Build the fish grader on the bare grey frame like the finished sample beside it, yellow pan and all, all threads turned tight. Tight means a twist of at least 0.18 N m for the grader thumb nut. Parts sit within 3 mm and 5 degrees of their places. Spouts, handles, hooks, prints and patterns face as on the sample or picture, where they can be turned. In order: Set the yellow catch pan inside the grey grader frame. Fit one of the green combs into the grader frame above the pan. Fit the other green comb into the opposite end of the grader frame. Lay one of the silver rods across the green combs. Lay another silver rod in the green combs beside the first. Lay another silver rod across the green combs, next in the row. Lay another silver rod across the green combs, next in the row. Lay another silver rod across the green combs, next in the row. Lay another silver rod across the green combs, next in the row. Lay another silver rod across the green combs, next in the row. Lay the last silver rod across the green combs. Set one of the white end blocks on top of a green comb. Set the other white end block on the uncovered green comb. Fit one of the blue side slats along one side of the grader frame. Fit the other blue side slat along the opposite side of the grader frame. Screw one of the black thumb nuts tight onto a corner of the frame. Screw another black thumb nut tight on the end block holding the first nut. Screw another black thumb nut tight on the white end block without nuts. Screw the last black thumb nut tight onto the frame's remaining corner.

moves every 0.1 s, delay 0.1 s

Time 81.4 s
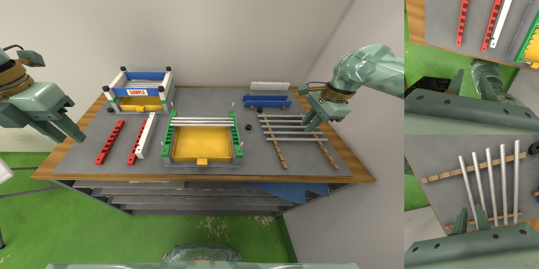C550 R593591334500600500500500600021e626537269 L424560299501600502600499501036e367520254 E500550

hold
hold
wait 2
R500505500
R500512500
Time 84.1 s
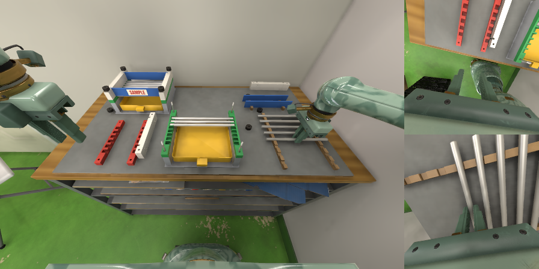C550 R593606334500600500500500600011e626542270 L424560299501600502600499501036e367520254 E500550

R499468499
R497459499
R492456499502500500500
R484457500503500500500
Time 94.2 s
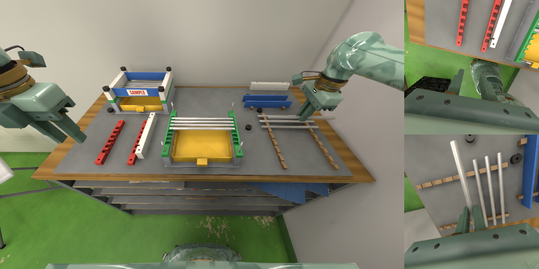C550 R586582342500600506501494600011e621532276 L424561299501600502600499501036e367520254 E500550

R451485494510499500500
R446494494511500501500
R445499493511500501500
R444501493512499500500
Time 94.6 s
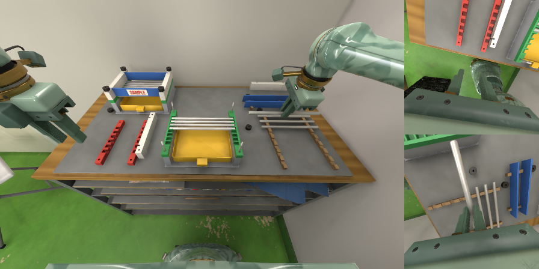C550 R563578339500598522500478598011e618530280 L424561299501600502600499501036e367520254 E500550

R444501493512500500500
R444500493512500500500e475492523
R445499493511500501500
R445500493511499501500
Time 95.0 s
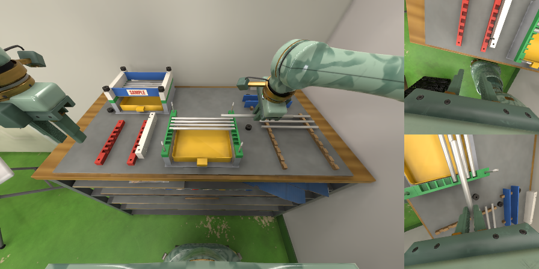C550 R539579336501592539500461592011e607528290 L424560299501600502600499501036e367520254 E500550

R445500493512499500500
R445499493512500500500
R445499493511500500500
R446500493511500500500
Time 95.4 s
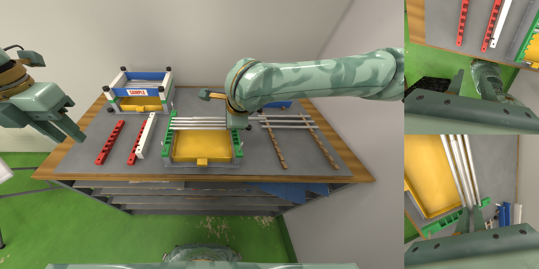C550 R515579333501584554500446584011e586524301 L424560299501600502600499501036e367520254 E500550

R454502494510500501500
R464505494508500501500
R479509497505500500500
R492513498502499500500
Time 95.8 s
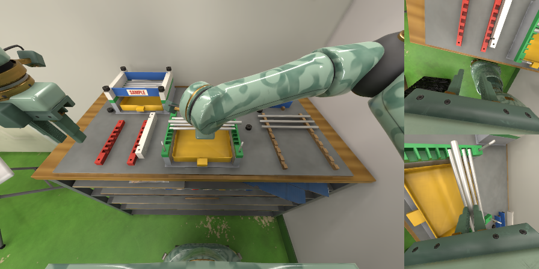C550 R499581332501577564500436577011e569524305 L424560299501600502600499501036e367520254 E500550

R499509499
hold
hold
hold
hold
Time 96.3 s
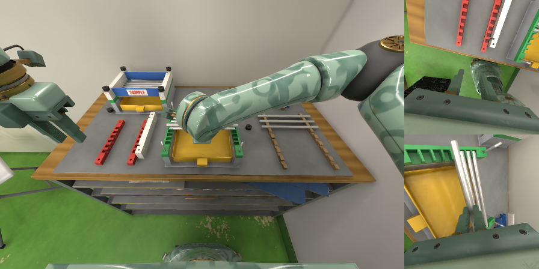C550 R499584331500577564500436577011e569525305 L424560299501600502600499501036e367520254 E500550

hold
R500506499
R500512500
R500513500
R500512500500501500500
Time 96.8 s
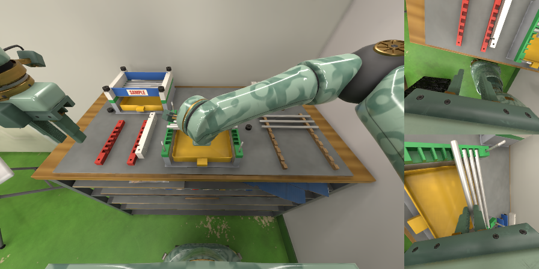C550 R499587332500577564500436577011e568528306 L424560299501600502600499501036e367520254 E500550

R500510499
R500508499
R500507500
R500506500
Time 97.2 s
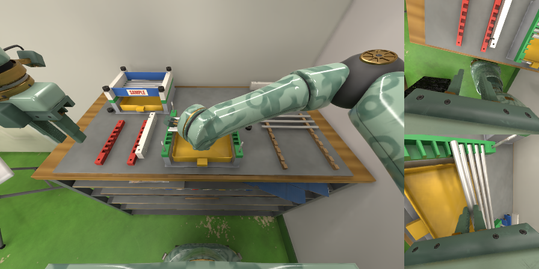C550 R499592332501577564500436577011e567531306 L424560299501600502600499501036e367520254 E500550

R500503499
hold
hold
hold
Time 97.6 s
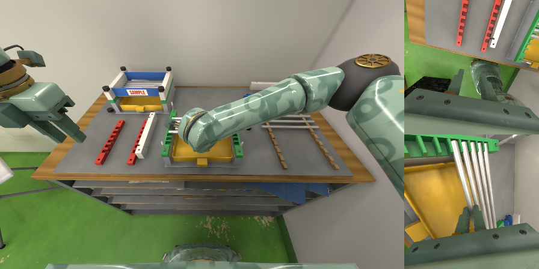C550 R499593332501577564500436577011e567532306 L424560299501600502600499501036e367520254 E500550

R500499500500500500510
R500499500500500500507
hold
R501500499
R501499498
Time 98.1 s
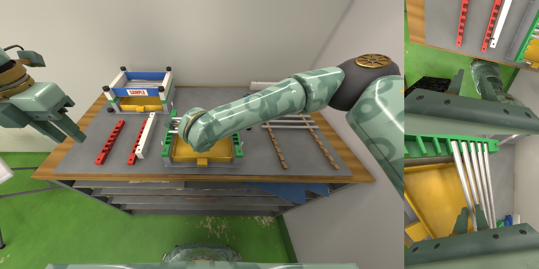C550 R499593332501577564500436577018e567532306 L424560299501600502600499501036e367520254 E500550

R500492495
R500484493
R502476494
R506471498499500500500
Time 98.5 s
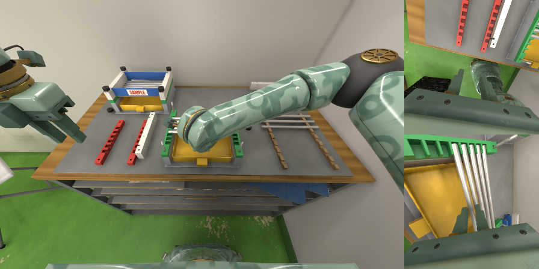C550 R499588330501577564500436577018e568527306 L424560299501600502600499501036e367520254 E500550

R518479503496500500500
R531491507493500500500e535501493
R542499510491500500500e546509490
R549503512490500500500e551510485
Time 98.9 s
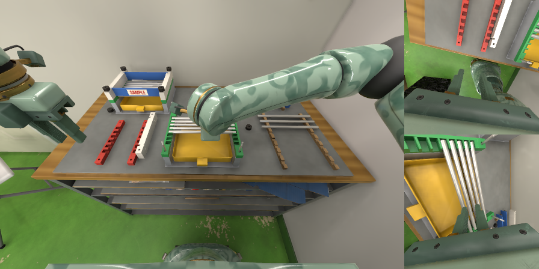C550 R508581332500581558500442581018e582525302 L424561299501600502600499501036e367520254 E500550

R551504511490500500500e550511481
R552503511490500500500e544511479
R552504511489501500500
R552504512489501500500
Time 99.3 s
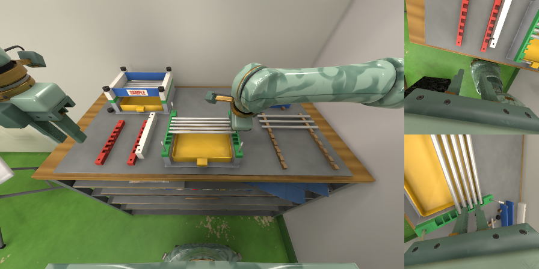C550 R531583337500589545500455589018e603530294 L424561299501600502600499501036e367520254 E500550

R552503512489500500500
R552503511489500500503
R551503511489500500500
R551503511489500499500
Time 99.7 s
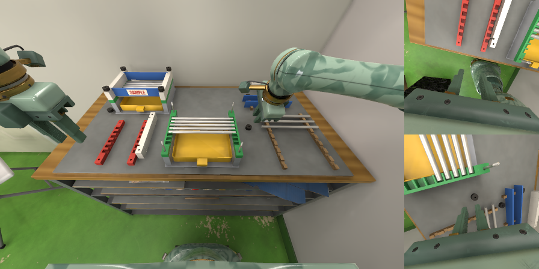C550 R553585342500596529501471596021e614533285 L424560299501600502600499501036e367520254 E500550

R552503511490500499500
R552503511490500500500
R551503511489500500500
R550503511490500500500
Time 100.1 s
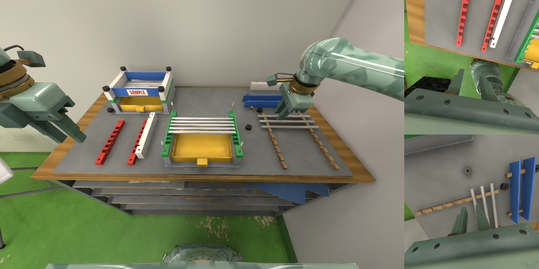C550 R576586347499599513500487599021e618534281 L424560299501600502600499501036e367520254 E500550

R542504509491500499500
R533507507493500499500
R519511504
R507513501499500499500
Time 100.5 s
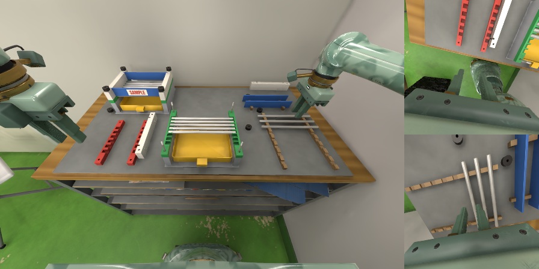C550 R592589351499600501500499600021e616536282 L424560299501600502600499501036e367520254 E500550

R502508500
hold
R499500500
hold
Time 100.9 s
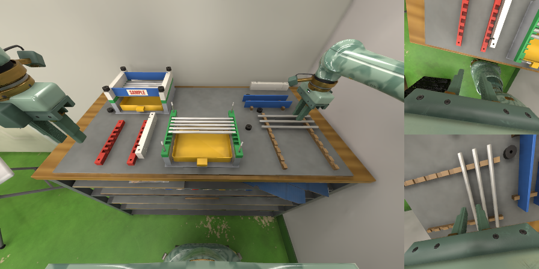C550 R593592352500600500500500600021e616537282 L424560299501600502600499501036e367520254 E500550

hold
hold
R500505499
R500512499
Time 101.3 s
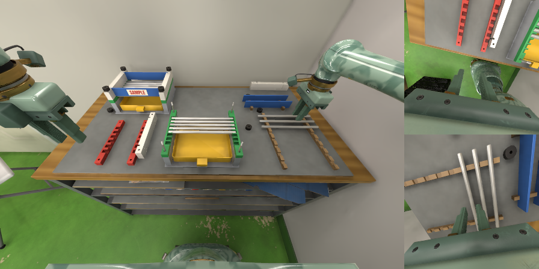C550 R593593352500600500500500600021e616537283 L424560299501600502600499501036e367520254 E500550

R500519500
R499524500
R499524499
R500520499
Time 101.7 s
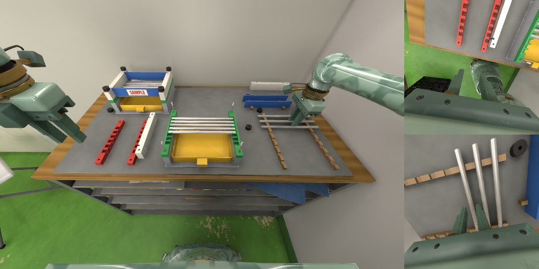C550 R593604351500600500500500600021e616542283 L424560299501600502600499501036e367520254 E500550

R501515500501500501500
R501510500
R500505499
hold
